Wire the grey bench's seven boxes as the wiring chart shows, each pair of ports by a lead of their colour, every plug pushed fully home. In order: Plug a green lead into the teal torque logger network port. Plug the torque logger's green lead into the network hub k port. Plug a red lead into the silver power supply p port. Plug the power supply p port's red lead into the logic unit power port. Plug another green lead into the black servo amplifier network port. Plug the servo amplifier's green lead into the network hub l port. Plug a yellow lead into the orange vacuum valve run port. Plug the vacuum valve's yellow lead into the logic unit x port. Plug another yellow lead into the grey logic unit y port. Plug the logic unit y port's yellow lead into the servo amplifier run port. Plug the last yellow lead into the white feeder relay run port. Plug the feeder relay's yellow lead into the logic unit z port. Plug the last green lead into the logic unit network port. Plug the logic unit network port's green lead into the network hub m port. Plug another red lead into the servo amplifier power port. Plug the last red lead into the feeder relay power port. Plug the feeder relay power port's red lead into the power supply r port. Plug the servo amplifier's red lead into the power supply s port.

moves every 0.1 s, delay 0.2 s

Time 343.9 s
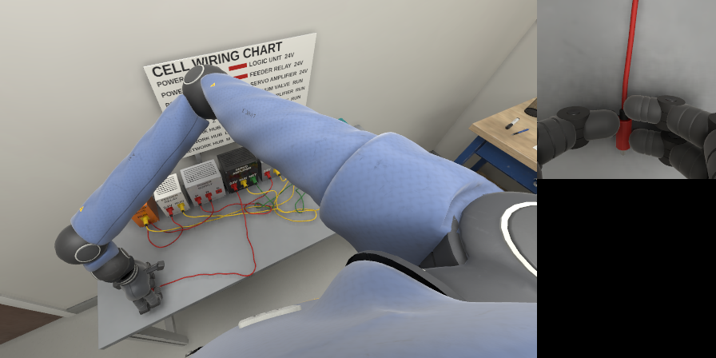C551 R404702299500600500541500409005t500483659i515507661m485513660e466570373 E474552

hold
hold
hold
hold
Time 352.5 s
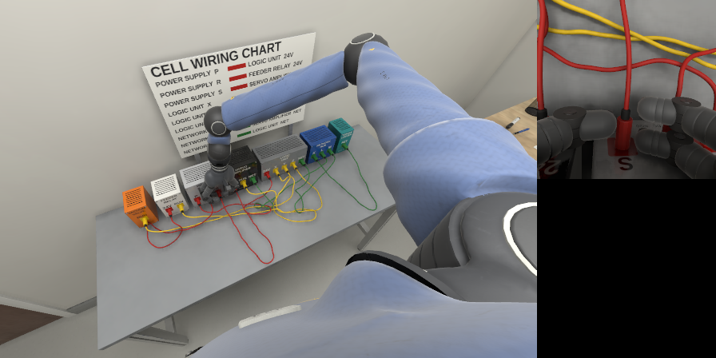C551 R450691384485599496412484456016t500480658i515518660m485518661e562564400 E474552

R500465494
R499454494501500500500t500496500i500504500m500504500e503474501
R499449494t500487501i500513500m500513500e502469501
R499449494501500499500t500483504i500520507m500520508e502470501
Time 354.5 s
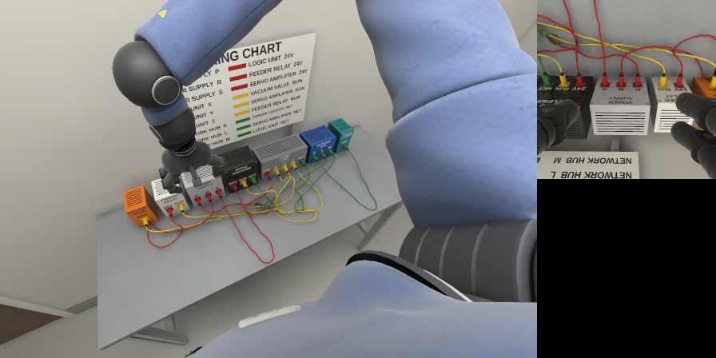C551 R448625354488595528407499463089t500443677i515555678m485555678e533494390 E474552

hold
hold
hold
hold
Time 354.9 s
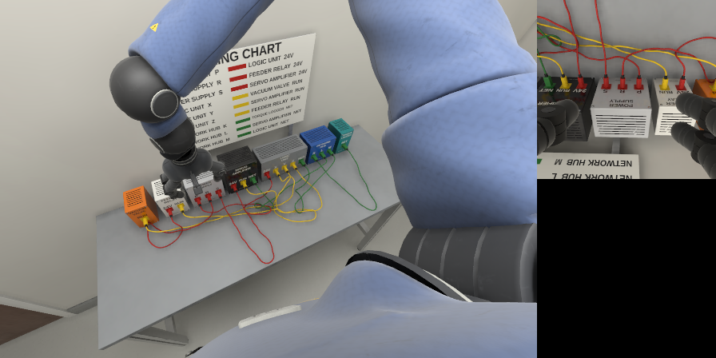C551 R448627353488595530407500463089t500443677i515555678m485555678e527491388 E474552

R498499497
R498499497
hold
hold
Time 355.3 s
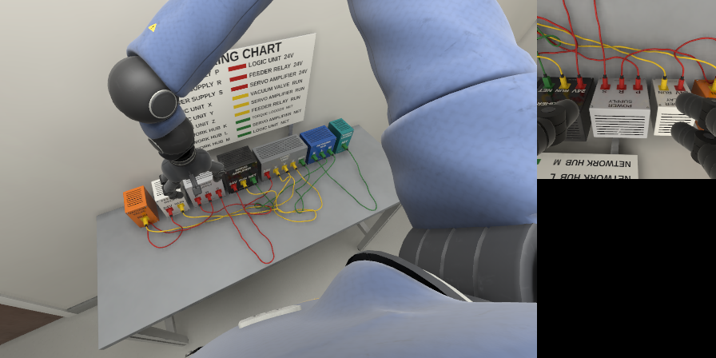C551 R448627352488595529407500463089t500443677i515555678m485555678e526491388 E474552

R510496504
R522493510
R533491514e551499506
R540490517e560499504
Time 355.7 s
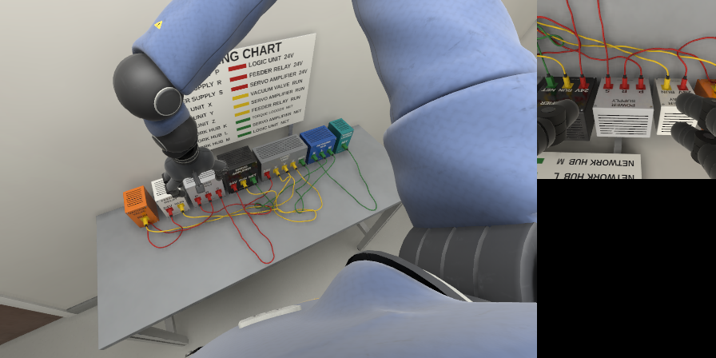C551 R451626354488595530407500463089t500443677i515555678m485555678e529491388 E474552

R543491519e566502502
R544492519e569506500
R544495519e570510498
R543497520e570512495
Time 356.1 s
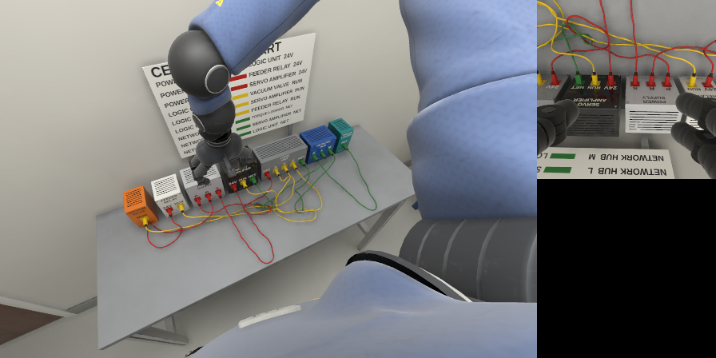C551 R469622362488595529407500462089t500443677i515555678m485555678e553489389 E474552

R543498520e571515492
R544499520e571518488
R545499520e572521484
R544498520e572523480
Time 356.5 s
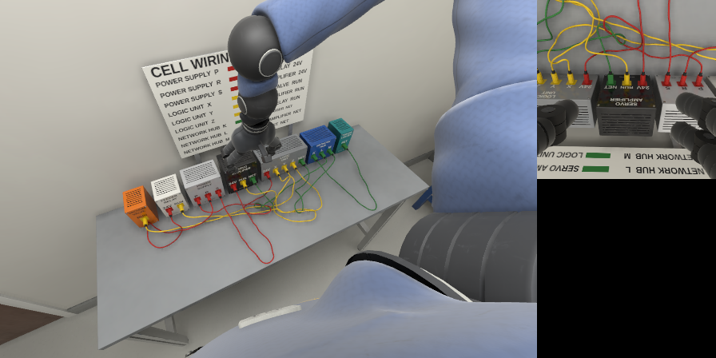C551 R489622372488595529407500462089t500443677i515555678m485555678e584494386 E474552

R544498519500501500500e570525475
R544499520e568527471
R544499520e564528468
R544499520
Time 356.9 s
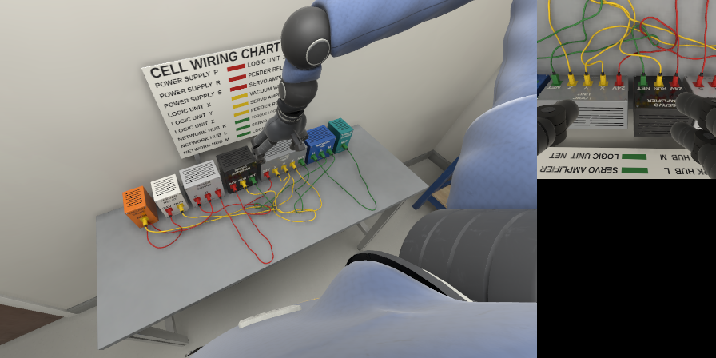C551 R509622382487595529407499463089t500443677i515555678m485555678e615504377 E474552

R543498520
R543500520
R542501520e545532464
R540503519
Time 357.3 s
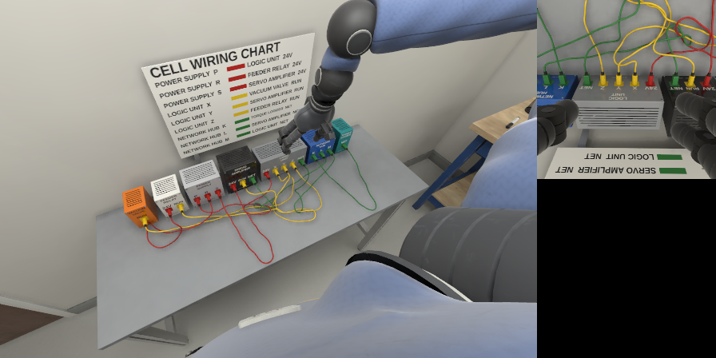C551 R529622391487595529407499463089t500443677i515555678m485555678e641517362 E474552

R537506516
R534508515
R527506513
R520504509
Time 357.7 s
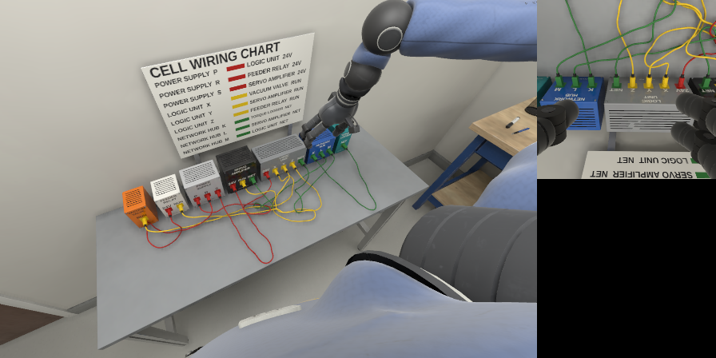C551 R547625400488595528407499463089t500443677i515555678m485555678e658531348 E474552

R510502504
R502500500
hold
hold
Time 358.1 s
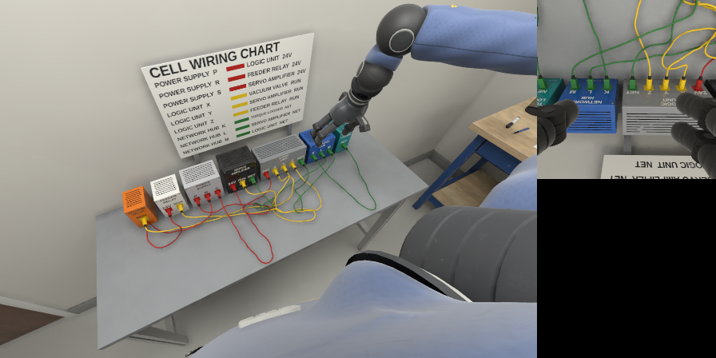C551 R555627403488595529407499463089t500443677i515555678m485555678e664538341 E474552

hold
hold
R500498499
R501497499
hold
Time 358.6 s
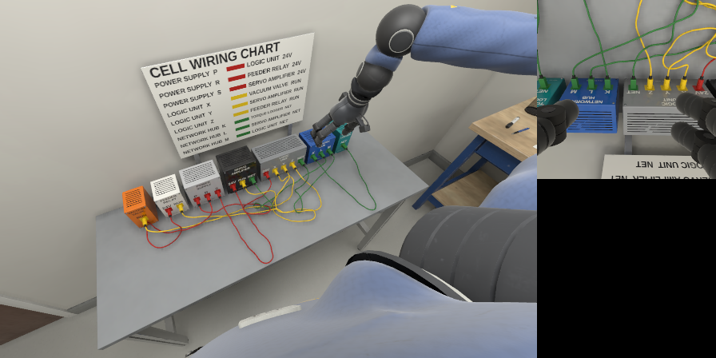C551 R555627404488595529407500463089t500443677i515555678m485555678e664538341 E474552

hold
hold
hold
R499499499
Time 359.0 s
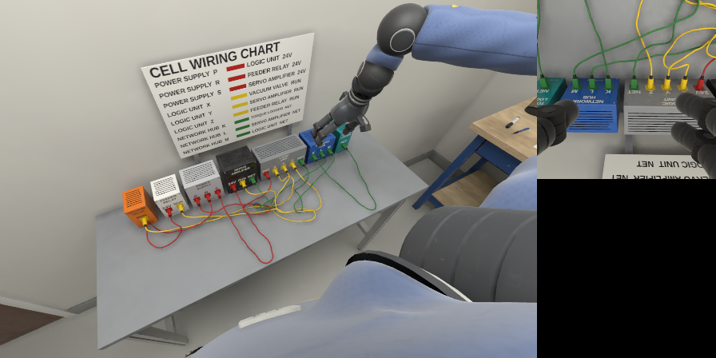C551 R555627404488595529407500463089t500443677i515555678m485555678e664539340 E474552

hold
hold
hold
R499498498
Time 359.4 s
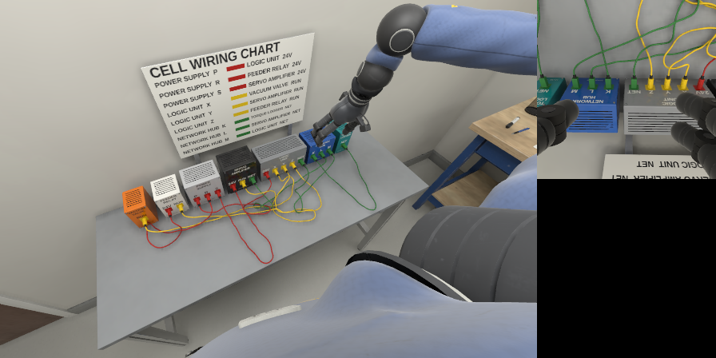C551 R555627404488595529407500463089t500443677i515555678m485555678e664538340 E474552

hold
hold
hold
hold
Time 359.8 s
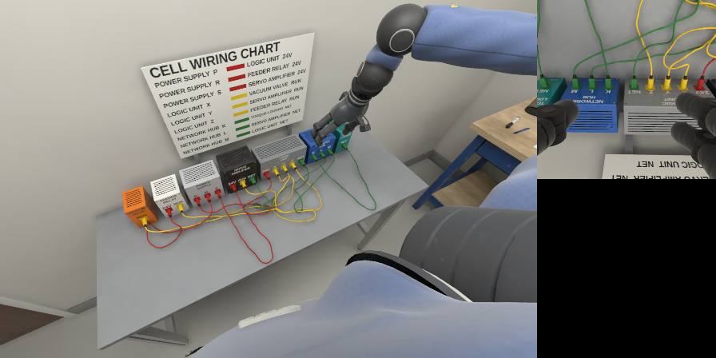C551 R555627404488595529407500463089t500443677i515555678m485555678e664538340 E474552

done
